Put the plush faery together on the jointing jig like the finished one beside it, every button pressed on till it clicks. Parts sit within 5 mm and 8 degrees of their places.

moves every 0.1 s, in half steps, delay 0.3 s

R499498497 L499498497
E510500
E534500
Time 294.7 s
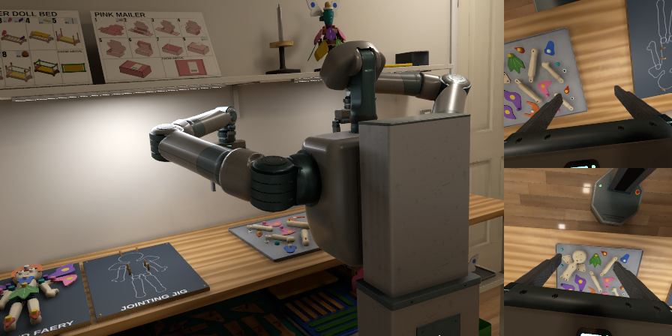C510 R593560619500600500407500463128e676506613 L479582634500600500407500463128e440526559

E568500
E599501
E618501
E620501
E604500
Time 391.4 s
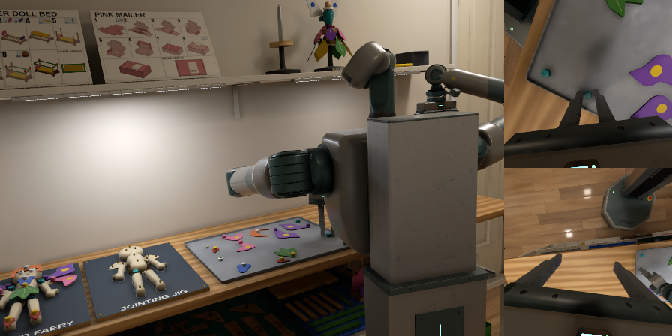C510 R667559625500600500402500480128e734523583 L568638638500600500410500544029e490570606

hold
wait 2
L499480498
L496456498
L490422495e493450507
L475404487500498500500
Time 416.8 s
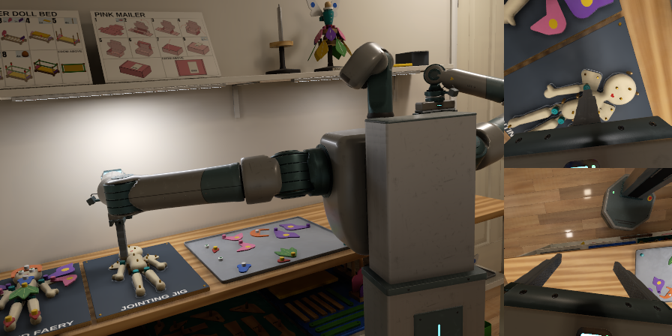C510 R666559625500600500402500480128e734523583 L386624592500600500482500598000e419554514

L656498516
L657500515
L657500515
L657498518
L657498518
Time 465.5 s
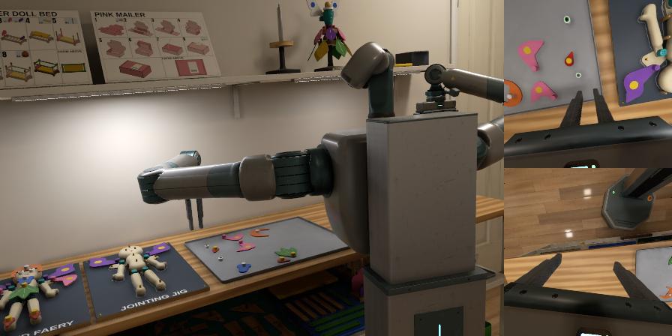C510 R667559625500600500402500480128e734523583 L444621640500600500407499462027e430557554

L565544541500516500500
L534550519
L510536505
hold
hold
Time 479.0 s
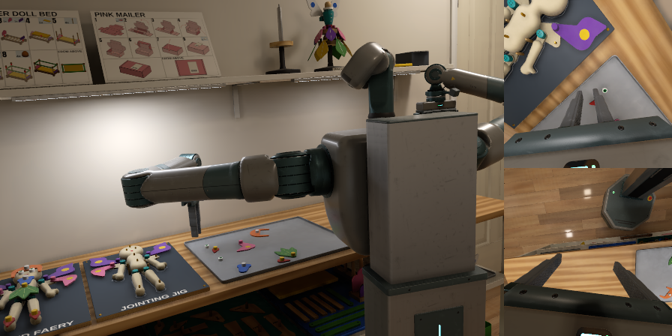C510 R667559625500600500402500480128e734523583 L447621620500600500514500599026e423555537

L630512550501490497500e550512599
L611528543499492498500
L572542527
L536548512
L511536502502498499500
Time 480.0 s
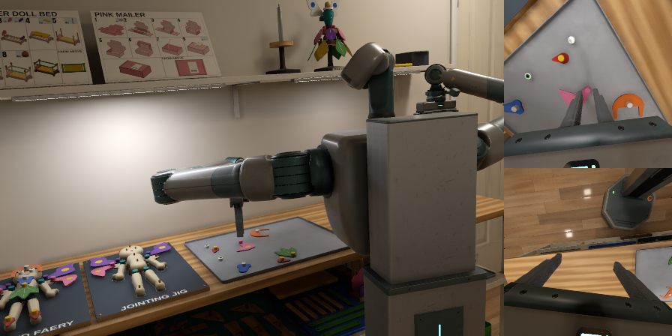C510 R667559625500600500402500480128e734523583 L484629635500600500504500600026e436561564

hold
hold
hold
L498500497
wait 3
L498512497
L498526497
L498538497
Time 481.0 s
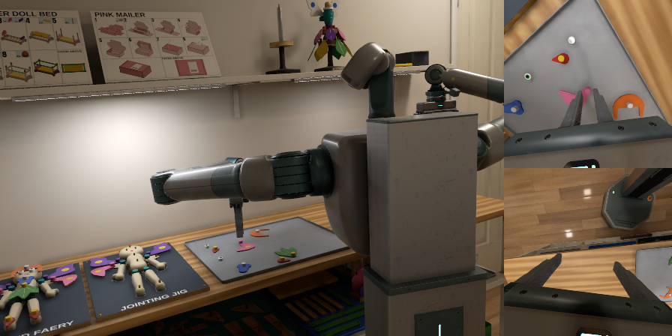C510 R667559625500600500402500480128e734523583 L483630634500600500504500600026e436561564

L501540497
L501528497
L501514497
hold
L499500498500500500497
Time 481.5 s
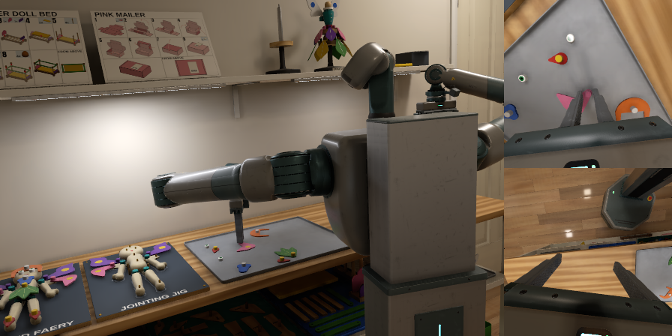C510 R667559625500600500402500480128e734523583 L483636634500600500504500600026e436564563

L499498498500500500496
hold
L501498497500500500497
hold
L501498497500500500497
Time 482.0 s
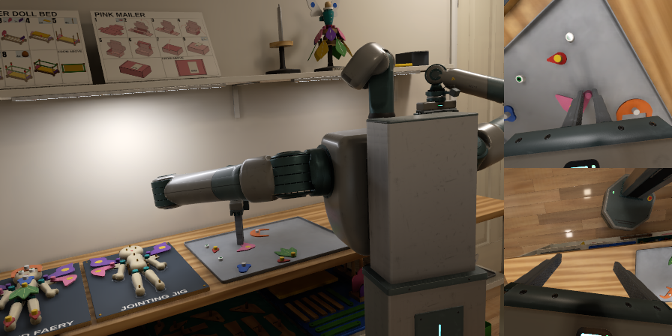C510 R667559625500600500402500480128e734523583 L483637634500600500504500600022e436565563

hold
L499498498500500500497
hold
hold
L499498498500500500496
L501498497500500500509
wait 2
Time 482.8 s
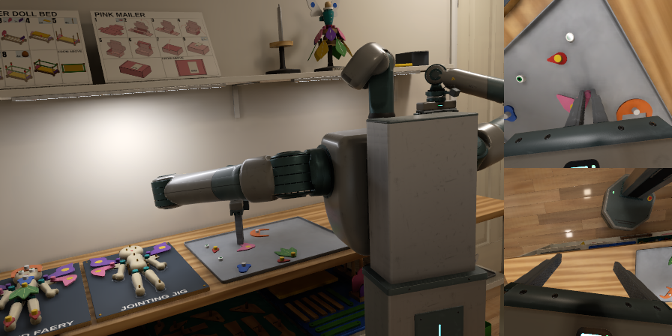C510 R667559625500600500402500480128e734523583 L483637634500600499504501600014e436565563

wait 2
L500480500
L499456498
L491424497
L476404489500496500500
L440416477500480500500
L401442461500462500500e461468432
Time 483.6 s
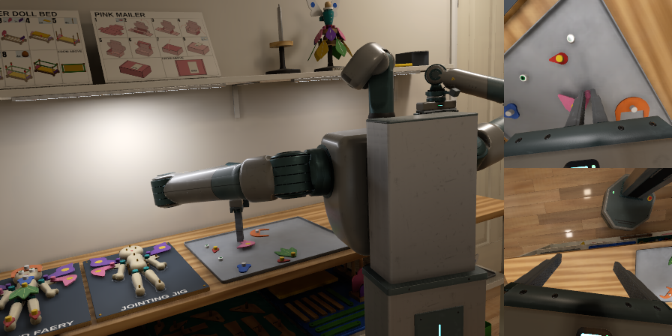C510 R667559625500600500402500480128e734523583 L483633634500600499504501600014e436564564

L371472452500448500500e456476417
L358488449500442500500e456482407
L354498447500440500497
L355496446500440500496
L355498446501440502509
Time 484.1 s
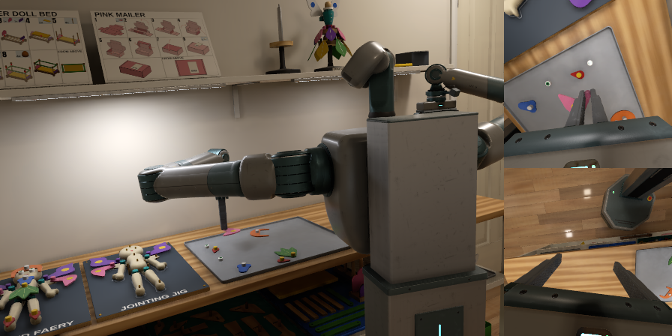C510 R667559625500600500402500480128e734523583 L466620628500600500481500598014e430556554

L355498446499440503500
L355498446499440503497
L358500446498440501509
L365504449500444500500e490490452
L381512456501450502500
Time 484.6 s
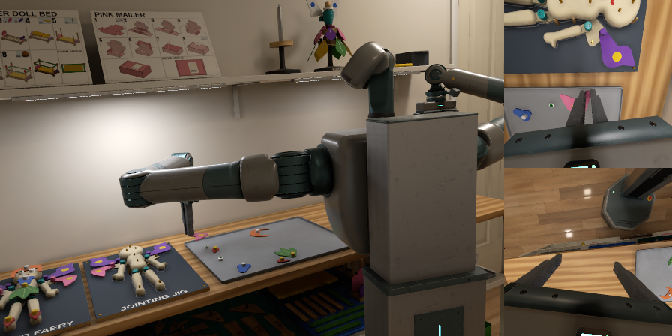C510 R667559624500600500402500480128e734523583 L435619617500600500441500581013e422554535

L414524467501466502500
L452536481
L480530491
hold
hold
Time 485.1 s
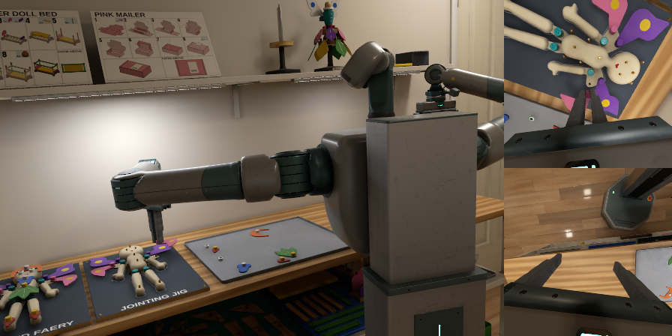C510 R667559624500600500402500480128e734523583 L409623609501600500416501554013e420553524

hold
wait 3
L503498501
hold
hold
hold
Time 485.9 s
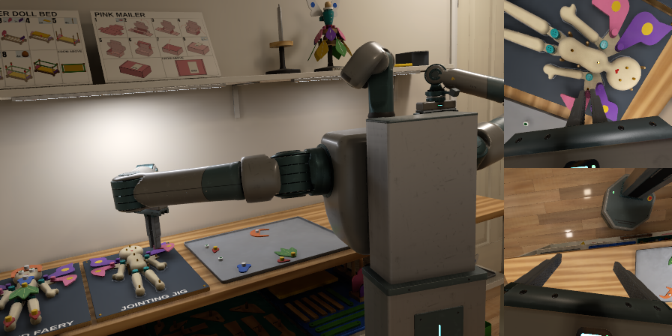C510 R667559625500600500402500480128e734523583 L408626608500600500416500554013e420554524

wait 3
L501502494
L499506491500502500500
L497512492500504500500
L498516494
L500516496
L501516497
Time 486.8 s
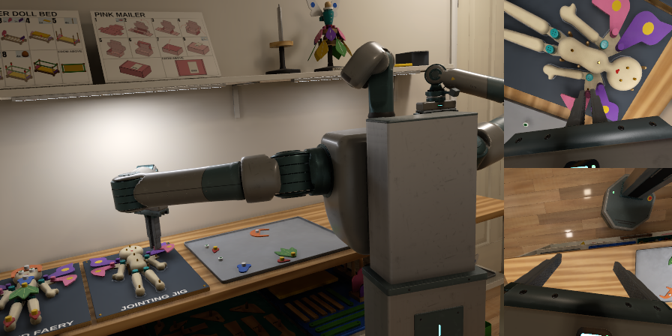C510 R667559625500600500402500480128e734523583 L408627608500600500416500554013e420554523

L501514497
L502512499
L502510499
L502510499501500502509
L501508497
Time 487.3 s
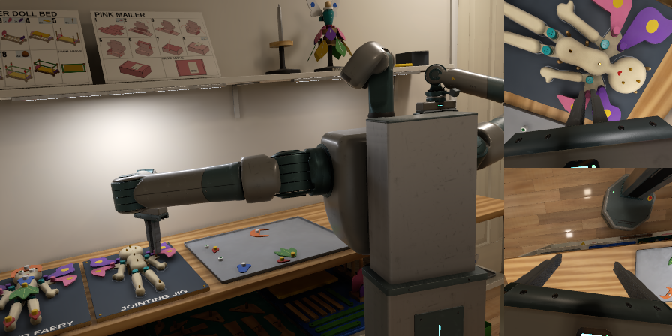C510 R667559625500600500402500480128e734523583 L407630607500600500417500555014e420555523

L501508497
hold
hold
L502498499500500500509
hold
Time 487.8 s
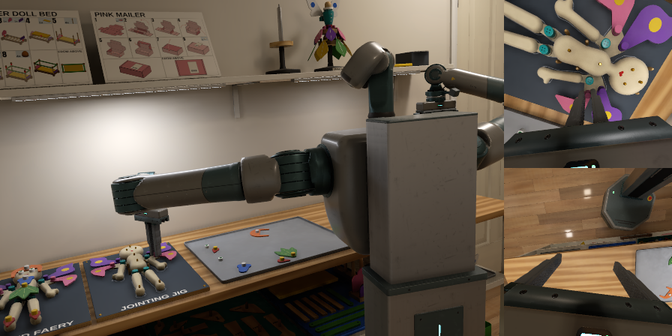C510 R667559625500600500402500480128e734523583 L407633607500600500417500555015e420556523

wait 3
L499498498500500500490
L496498498
L495498496
hold
L501502497
L501506497
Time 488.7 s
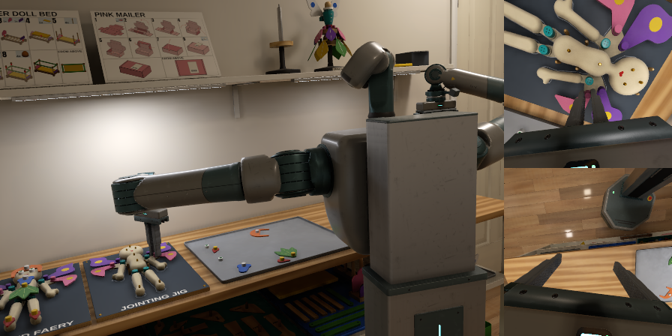C510 R667559625500600500402500480128e734523583 L407633607500600500417500555015e420556523

L502510499
L502514499
L502518499
L501520497
L501520497
hold
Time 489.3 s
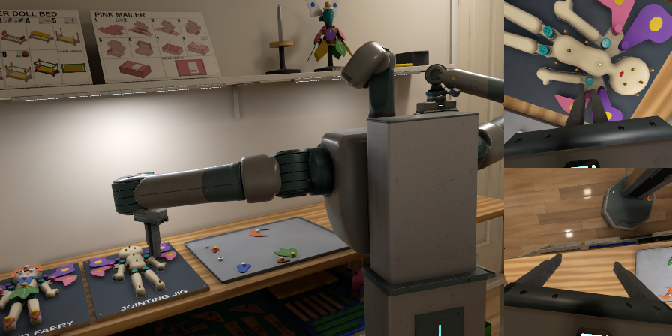C510 R667559624500600500402500480128e734523583 L407633607500600500417500555015e420556523

hold
L501508497
L501500497
L501498497
L501498497500500500510
L501498497500500500508
hold
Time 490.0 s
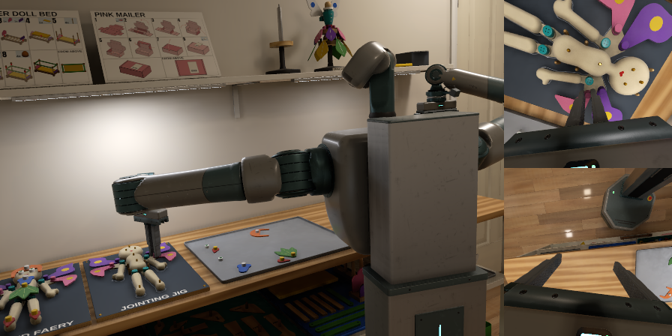C510 R667559625500600500402500480128e734523583 L407633607500600500417500555015e420557523

hold
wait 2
L502482499
L503466498
L512444497
L530430495
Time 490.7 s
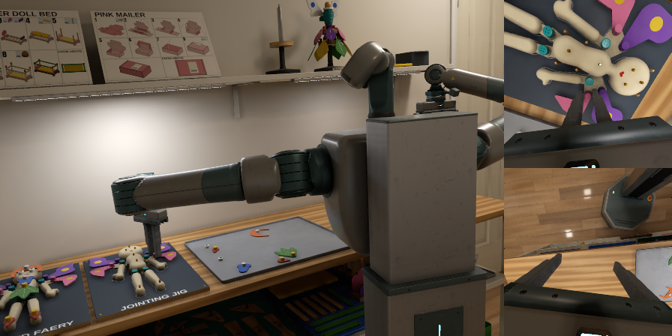C510 R667559625500600500402500480128e734523583 L407633607500600500417500555023e420556523

L569438489500498500500
L605458482500498500504
L631480477500496500500e497490485
L641492475e498490489
L646496475499496498500e500496504
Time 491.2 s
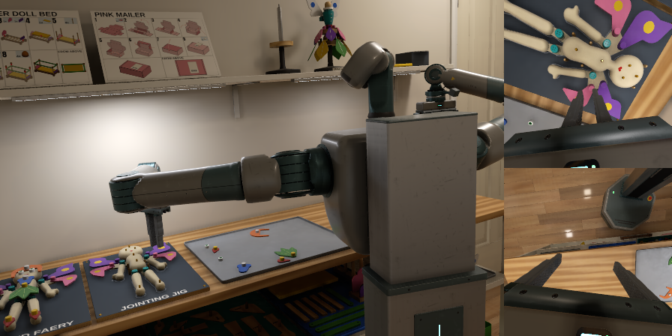C510 R667559625500600500402500480128e734523583 L412623606500600500416500555023e420554521

L647498474499496498500
L648500475499494498500
L644504476
L628518477
L604536480498498497500
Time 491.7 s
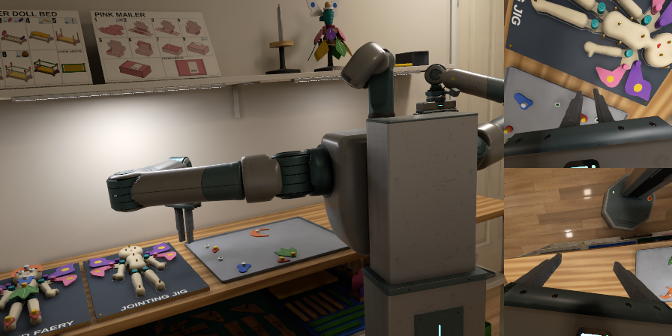C510 R667559625500600500402500480128e734523583 L440620601499600500415499553027e419552519

L568550487
L534550494
L512536497
L503516498502500499500
hold
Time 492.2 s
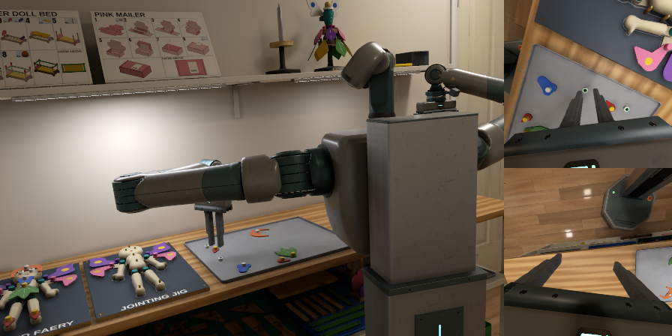C510 R667559625500600500402500480128e734523583 L465625597499600500414499550027e421556525

hold
hold
hold
hold
hold
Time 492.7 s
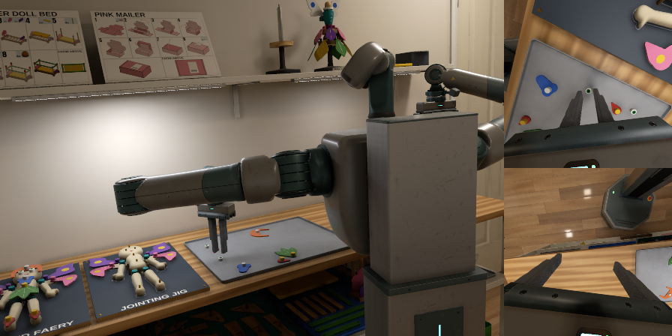C510 R667559625500600500402500480128e734523583 L467630597500600500414500550027e421557526

hold
L498500497
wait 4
L500512500
L500526500
L500538500
L500540500
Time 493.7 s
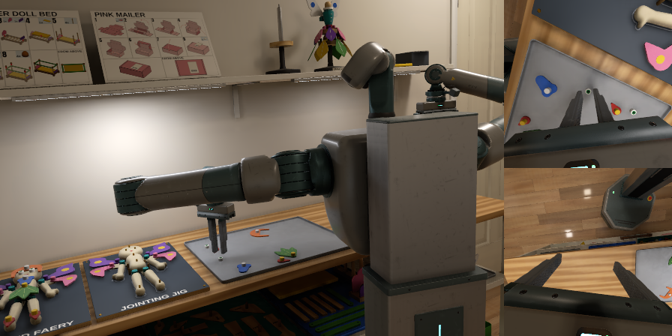C510 R667559625500600500402500480128e734523583 L466630597500600500414500550027e421557525

L499528498
hold
hold
L501500497500500500473
hold
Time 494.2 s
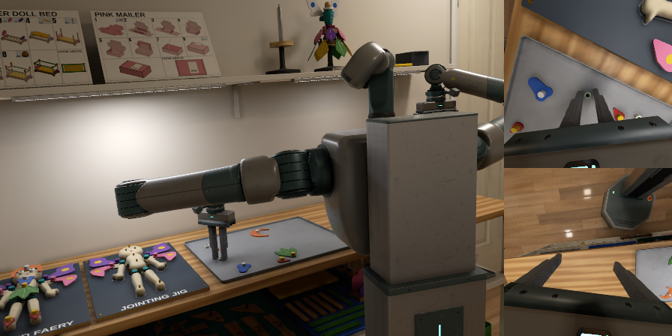C510 R667559625500600500402500480128e734523583 L466637597500600500414500550027e421560526

hold
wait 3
L502478499
L499454498
L491418501500498500500e497468499
L473400503500496500500
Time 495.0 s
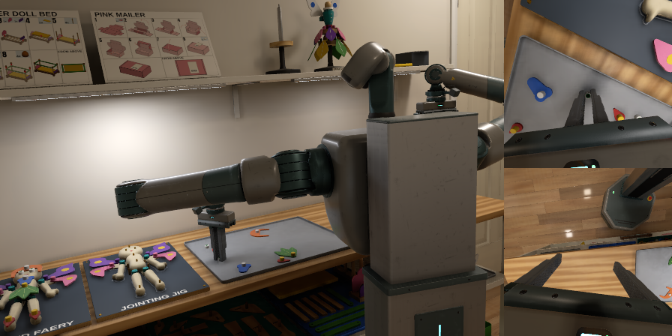C510 R667559625500600500402500480128e734523583 L466638597500600500414500550016e421560526

L433412510500482500500
L389444517500468500500
L359472522500458500500
L346490523500454500500
L342496524501452502500
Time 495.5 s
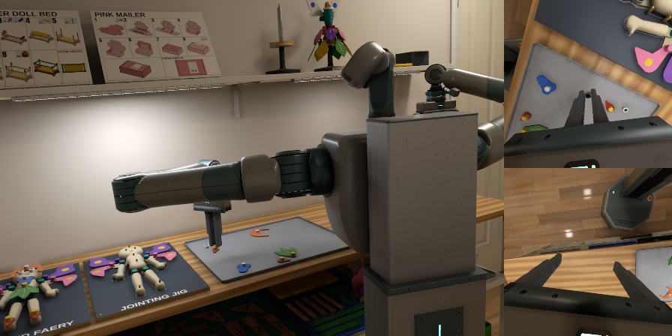C510 R667559625500600500402500480128e734523583 L459621598500600500411500545016e420553522

L340498522499452503500
L340498522500452504500
L342498524500452504500e503496527
L343500526502454503500
L343498526502454503500
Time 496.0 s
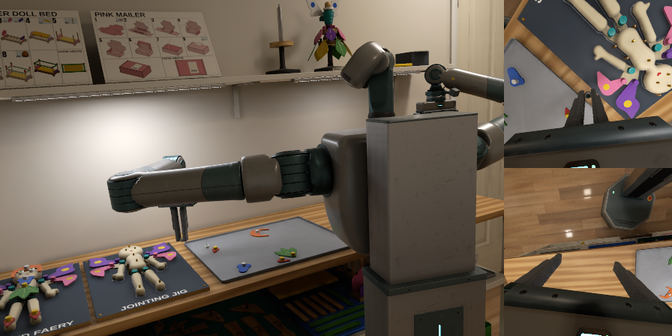C510 R667559625500600500402500480128e734523583 L430619604501600500401502516016e419553519

L349498524500454504500
L359498522500458504500
L387500516500466504500
L416500514499474503500
L451498508
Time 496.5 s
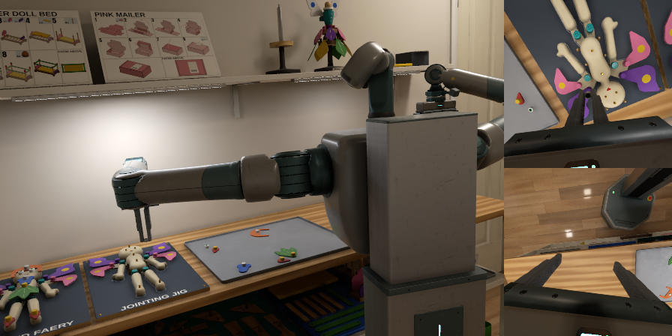C510 R667559625500600500402500480128e734523583 L397619609502600500402502482016e421553528

hold
hold
hold
L502498499501500502500
hold
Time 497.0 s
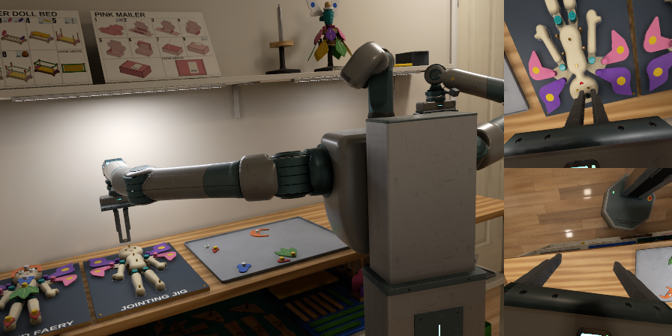C510 R667559625500600500402500480128e734523583 L379619612501600500406501465016e424553540

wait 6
L503496498
hold
hold
hold
hold
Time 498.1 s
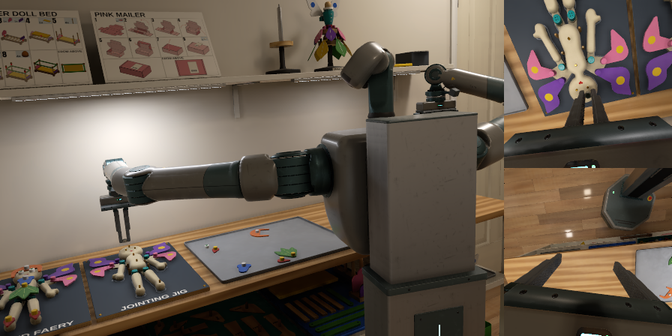C510 R667559625500600500402500480128e734523583 L379619612500600500406500465016e424553539

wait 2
L503502493
L504508488
L505514485
L504516488
L503516493
L502516496
L502514499
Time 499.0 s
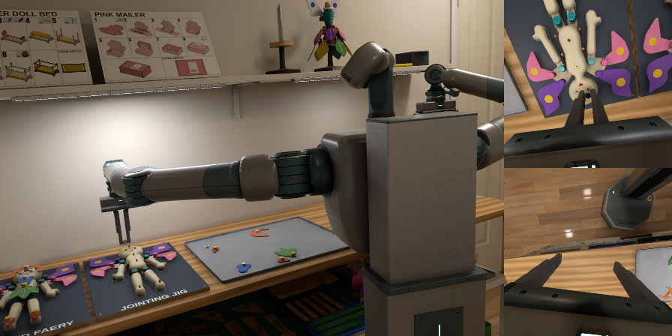C510 R667559625500600500402500480128e734523583 L380621611500600500406500465016e423554537

L502512499
L502510499
L501510497
L502508496
L503508498
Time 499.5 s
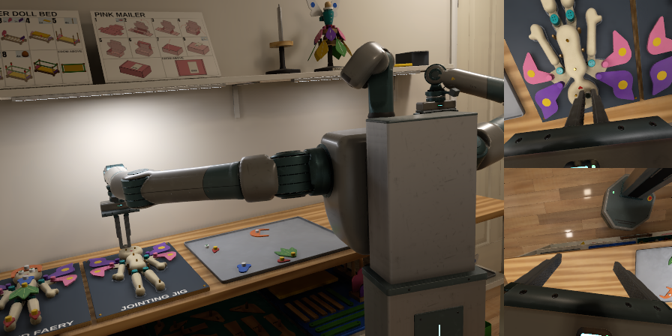C510 R667559625500600500402500480128e734523583 L380625610500600500406500465016e423555536

hold
hold
hold
hold
L502498499500500500510
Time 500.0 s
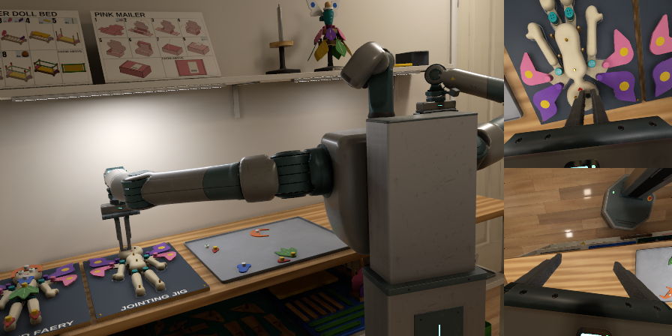C510 R667559625500600500402500480128e734523583 L380627610500600500406500465016e423556536

L502498499500500500507
hold
L501486497
L501476497
L500476500
L500484500
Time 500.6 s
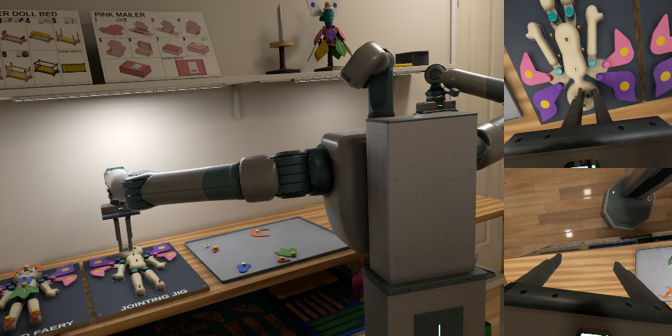C510 R667559625500600500402500480128e734523583 L380627610500600500406500465023e423556536

hold
hold
L502498499
L502498499500500500478
hold
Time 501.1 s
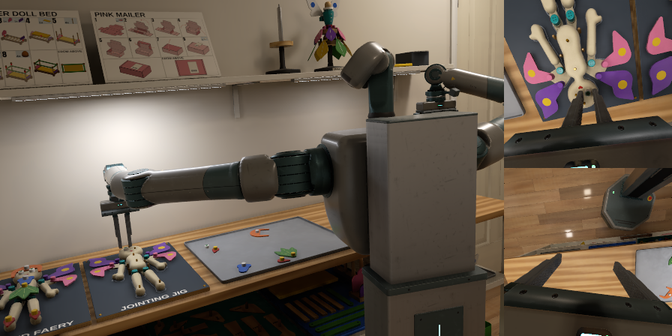C510 R667559625500600500402500480128e734523583 L380624610500600500406500465023e423555537

hold
hold
L503500498
L503508498
L501514497
L501520497
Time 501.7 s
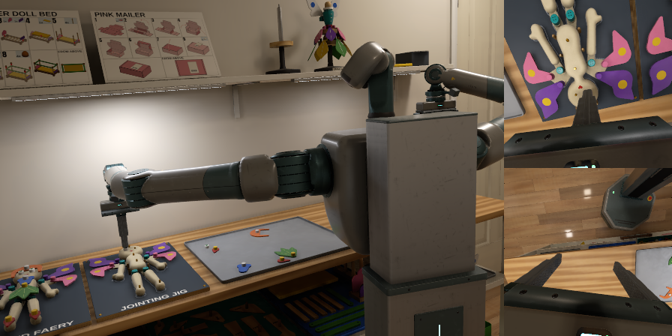C510 R667559625500600500402500480128e734523583 L380624611500600500406500465000e423555537

L501524497e502502506
L501528497e502502506
L501528497e503508508
Le503512508
hold
